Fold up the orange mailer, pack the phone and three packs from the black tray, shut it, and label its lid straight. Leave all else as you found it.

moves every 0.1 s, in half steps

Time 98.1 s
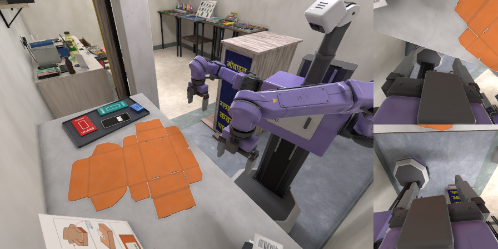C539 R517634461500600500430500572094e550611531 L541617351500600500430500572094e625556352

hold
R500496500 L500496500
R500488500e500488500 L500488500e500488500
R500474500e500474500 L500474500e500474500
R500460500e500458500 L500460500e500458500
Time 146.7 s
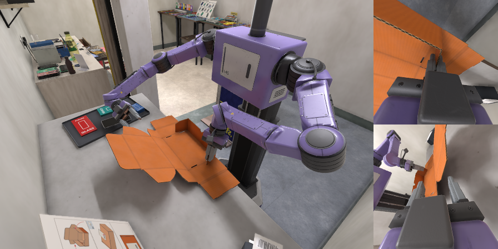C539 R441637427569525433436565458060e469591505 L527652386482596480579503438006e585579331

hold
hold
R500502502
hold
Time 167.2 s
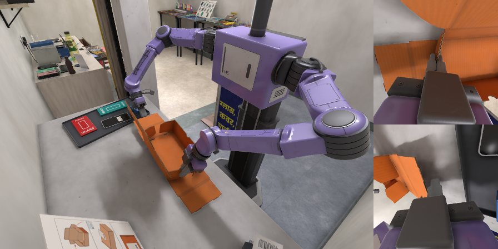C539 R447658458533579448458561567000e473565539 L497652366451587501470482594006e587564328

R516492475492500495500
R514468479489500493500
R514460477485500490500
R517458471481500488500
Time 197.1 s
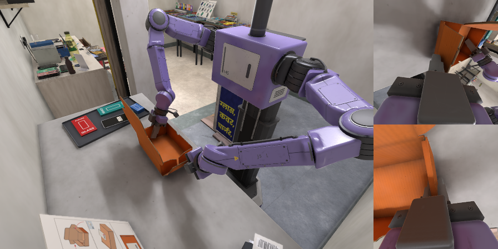C539 R458658428464590474444501583013e469539488 L503639366465579551455438565000e599563327

L500498500
hold
hold
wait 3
L500498502
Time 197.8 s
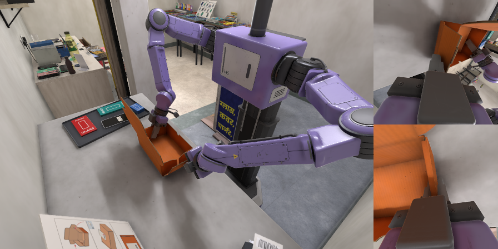C539 R459658428464590475443501582013e470538487 L503639366465579550455439565000e599562327

hold
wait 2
L504506496496500498540
L504512496492500495540
L497502508489500491539
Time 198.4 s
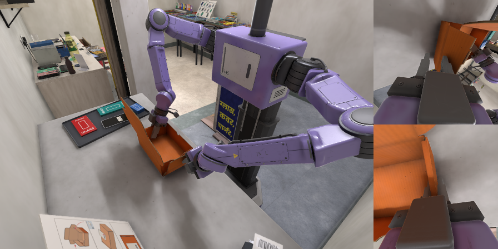C539 R459658428464590474443501582013e470538487 L504639366466580549454441566040e598561327

L484488525487500491500
L472474539487500491500
L468470545487500491500e443468511
L465470547485500489500e438464514
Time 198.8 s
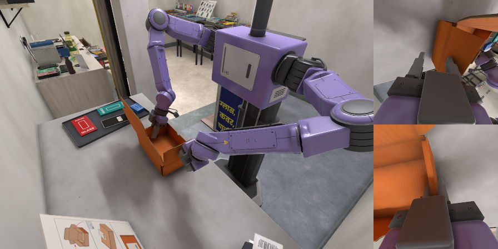C539 R459658428464590475443501582013e470538487 L500637371471586543451448570055e591557328

L467476547483500488500e432462520
L467492547479500488500e423464525
L466512545475500492500e417464532
L468530539468498497500e416462538
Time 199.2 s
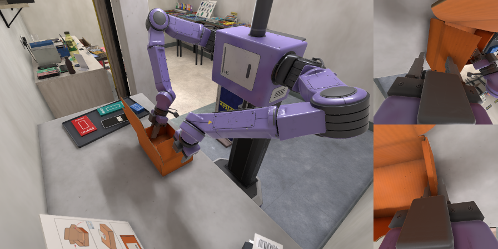C539 R458658429464590475443501582013e470538487 L495635378477592533448460575054e579551331

L471540531461498506500e422458543
L478544520457498510500e425460547
L485546515457496510500
L491548505455494508500
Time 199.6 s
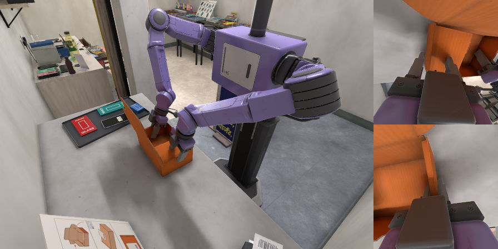C539 R458658429463590475444500583013e470538487 L491641382473596511448476582055e566544339

L498550498455492508500
L505550488455492508500
L510550481455490508500
L512548475459492508500
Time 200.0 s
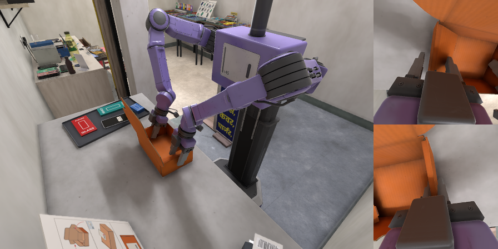C539 R458658429463590475444500583013e470538487 L491648382469594488445492583055e555541349

L510544477465496507500
L506530482477500506500
hold
hold
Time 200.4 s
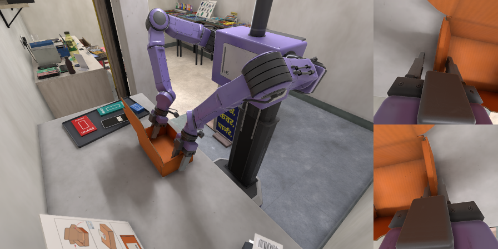C539 R459658428464590475444500583013e470538486 L492654379466589471443505582055e549542354

hold
L502504496
hold
L503504494496498496496e496506502
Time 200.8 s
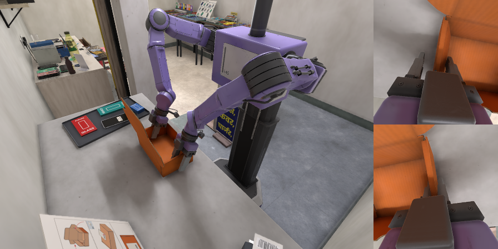C539 R459658428464590475444500583013e470538486 L492655379465589471444505582055e549543354

L505506492489498491500e487504513
L507508489481498486496
L510510485477500484500
L510510483479500484496
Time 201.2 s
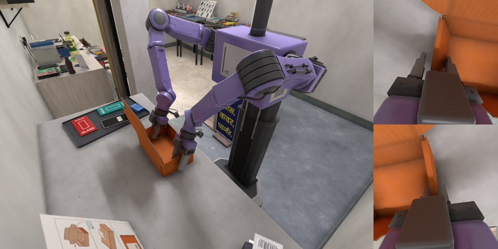C539 R459658428464590475444500583013e470538486 L492654379469588464444514582046e546543358

L510512483
L512512481491498491496
hold
L510512481493498493496
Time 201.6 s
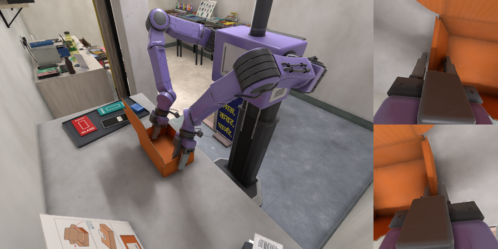C539 R460658427464590475443500582013e470538485 L493655379471588462444517581042e545542360

hold
L508512483496498496496
L508512485500500498500
L508514485504500500496
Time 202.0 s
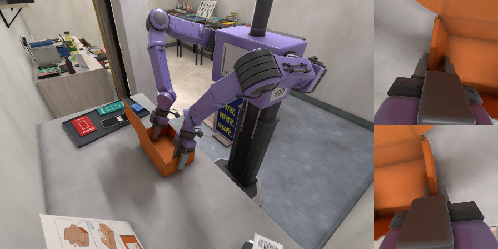C539 R460658427464590475443500582013e470538485 L492655380470588463444515582038e545543359

L505514486506498503500
L505512486504498502496
hold
L507510487496498496496
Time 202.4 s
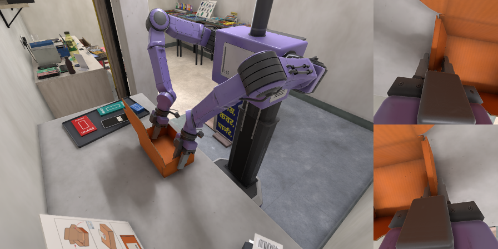C539 R460658427464590475443500582013e470538485 L492655380467589468444509582034e547543357

hold
L507510487494498495496
hold
L505510486494498495496
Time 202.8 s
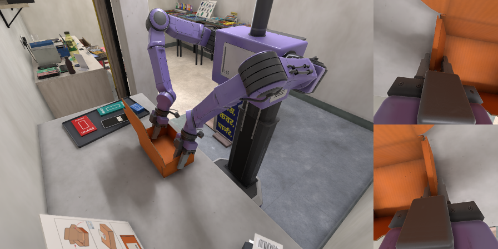C539 R460658427464590475443500582013e470538485 L492655380467589468444509582030e547543356

L507510487493498493500
L510510481481498484496
L512508477472498479500
R491500505 L510508481477500484496
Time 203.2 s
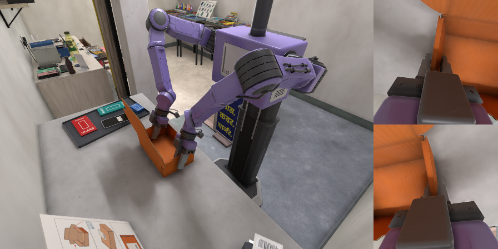C539 R459658428464590475443500582013e470538486 L493655379470588463444515581028e545542359

L505508486493498493500
L501508494506498503496e510508483
L500508496513498507500
L500506498510500505496
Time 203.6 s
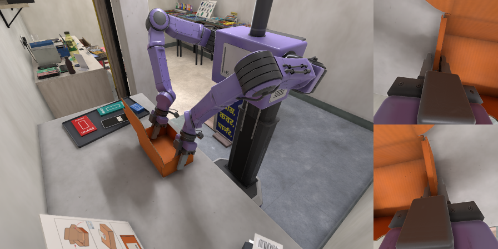C539 R459658428464590475443500582013e470538486 L493656378470588464444513581019e545543359

L502504498506500503500
L502502496500500500496
hold
L502502496498498498496
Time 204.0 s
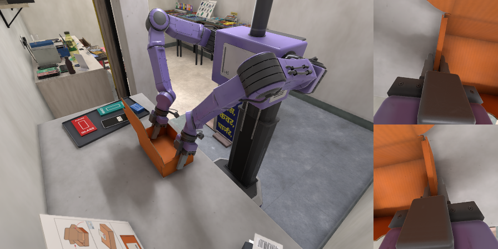C539 R459658428464590475443500582013e470538486 L493656378468589466444511582017e547544357

hold
L503502494496498496496
hold
L505502494494500495506
hold
L505504494
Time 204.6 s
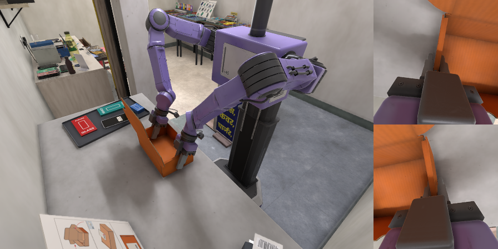C539 R459658428464590475443501582013e470538486 L493656379467589467444509582016e547543356

hold
R500500500500500500500 L500500500500500500500
hold
hold
L500500500498500498506
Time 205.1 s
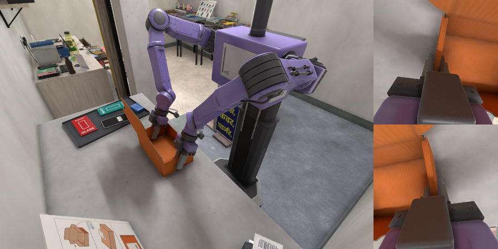C539 R459658428464590475443501582013e470538486 L492656379466589469444508582015e548543355

hold
L500502498496500498509
L503510494492498495500
L505522490489498493500
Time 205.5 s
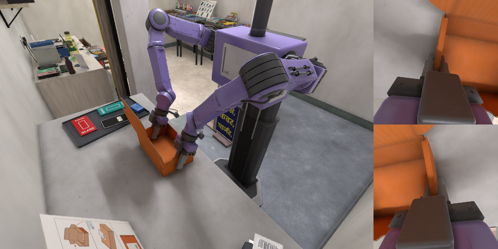C539 R459658428464590475443501582013e470538486 L492656379466589469444508582015e547544356

L505528488487498491509
L505534488485498489509
L507534487483498488509
L507534487485498489509
